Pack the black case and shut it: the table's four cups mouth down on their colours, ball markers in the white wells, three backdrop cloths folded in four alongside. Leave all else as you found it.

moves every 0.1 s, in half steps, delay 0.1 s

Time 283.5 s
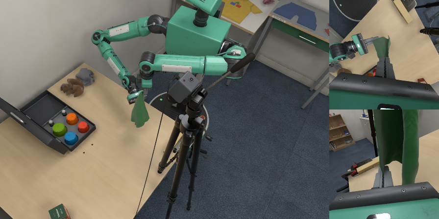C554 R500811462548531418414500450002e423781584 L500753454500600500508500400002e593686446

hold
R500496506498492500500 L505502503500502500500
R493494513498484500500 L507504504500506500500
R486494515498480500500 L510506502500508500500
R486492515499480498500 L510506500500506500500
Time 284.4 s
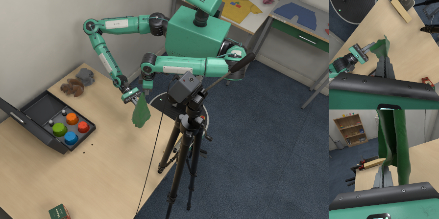C554 R494808467567527431429500430002e414750575 L502756455500600500499500400002e595687444

R477486527499466498500 L514512503500512500500
R478486530501468502500 L516512504500514500500
R476484529507478512500e498450501 L515514506500514500500
R479482528513488522500e501450513 L516516508500514500500
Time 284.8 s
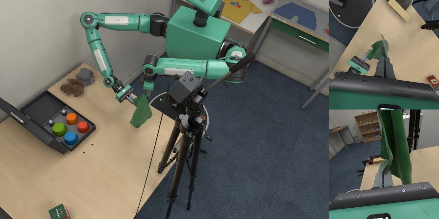C554 R489806473579530447444500417002e413737573 L505759455500600500489500401002e596689442

R476480529518496527500e501434519 L518518511500514500500
R478478530519498530500e505426514 L516520510500514500500
R478474530519500530500e510424511 L516520510500512500500
R480476530519498530500e508438518 L516522510500512500500
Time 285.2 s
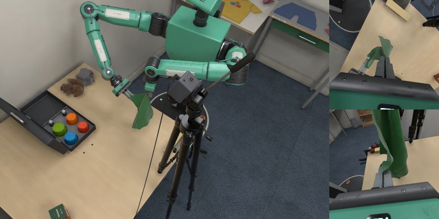C554 R483801479572551453446500416002e414723577 L507763457500600500480500402002e598691441

R480474530519498530500e508460525 L516522510500514500500
R482476531519500532500e506474526 L516520512500514500500
R484480529519500532500e506478518 L515522514500514500500
R487480526519500530500e505474505 L516520512500514502500
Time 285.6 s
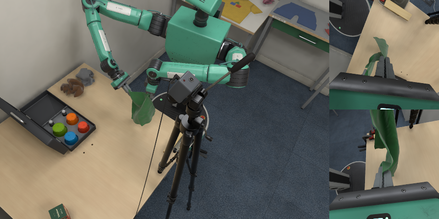C554 R479797485559571462446499416002e415716584 L510768460500600500470500405002e599693439

R490484522519502530500e508470492 L516522512501514502500
R491484520519502530500e507466487 L514520512501512502500
R492486523519500530500e509464480 L513520514502514500500
R492484523519500530500e507466479 L513520516500514502500
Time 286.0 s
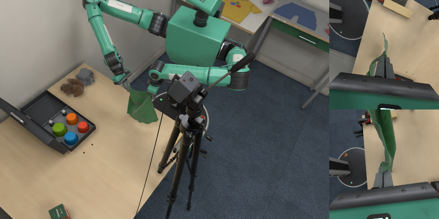C554 R476794490542586472445500417002e417710583 L513773462499600501461500408002e600695438

R494484525519502530500e508472477 L514520518500514502500
R492482525519502530500e509476473 L514520518501514502500
R492482525519502530500e510476468 L513520516501514502500
R492482523521502530500e507478465 L513522516501512502500
